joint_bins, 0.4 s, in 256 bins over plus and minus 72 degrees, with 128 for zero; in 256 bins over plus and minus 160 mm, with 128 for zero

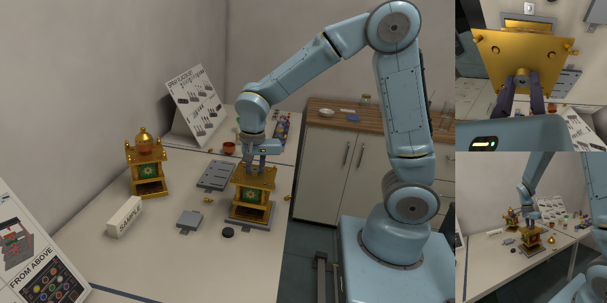R joints 5 15 6 118 -17 56 60, 463 -3 155, -2 -1 -100, 95 30 -2, 25. Torso joints 507. Base. Camera 347 725 590, 22 -86 -46, -96 -26 3

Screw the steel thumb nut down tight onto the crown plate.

117 128 111 128 136 127 203 54 128 128 128 128
